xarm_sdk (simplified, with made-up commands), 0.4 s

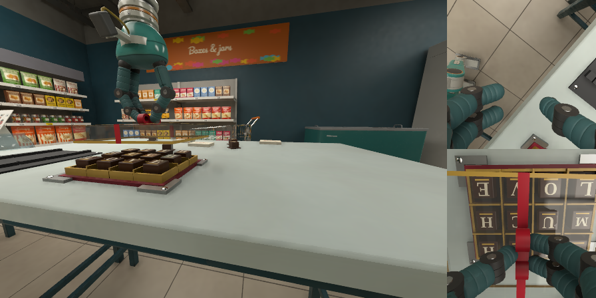R 497 88 106, 1 -1 -100, 30 95 -1, 7, tips 0 -12 145, 12 13 146, -12 12 147. L 381 362 133, 0 1 -100, 97 26 0, 32, tips 0 25 145, 12 -24 147, -12 -24 146. Base. Head -8 10. Camera 184 -13 91, 98 -14 -17, -14 -99 0
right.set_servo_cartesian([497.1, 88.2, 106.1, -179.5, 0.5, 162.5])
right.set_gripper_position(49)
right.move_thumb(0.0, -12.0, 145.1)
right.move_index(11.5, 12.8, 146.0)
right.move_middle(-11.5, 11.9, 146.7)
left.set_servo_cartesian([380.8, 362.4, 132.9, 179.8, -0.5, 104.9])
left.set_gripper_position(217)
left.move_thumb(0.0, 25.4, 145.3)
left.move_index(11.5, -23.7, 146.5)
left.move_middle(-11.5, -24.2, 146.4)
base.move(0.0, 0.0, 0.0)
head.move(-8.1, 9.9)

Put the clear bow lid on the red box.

right.set_servo_cartesian([490.8, 106.7, 87.0, -179.5, 0.5, 160.0])
right.set_gripper_position(0)
right.move_thumb(0.0, -4.4, 142.2)
right.move_index(11.5, 6.9, 144.0)
right.move_middle(-11.5, 5.1, 144.4)
left.set_servo_cartesian([380.9, 362.3, 132.7, 179.8, -0.5, 104.9])
left.set_gripper_position(215)
left.move_thumb(0.0, 25.5, 145.3)
left.move_index(11.5, -23.8, 146.5)
left.move_middle(-11.5, -24.3, 146.4)
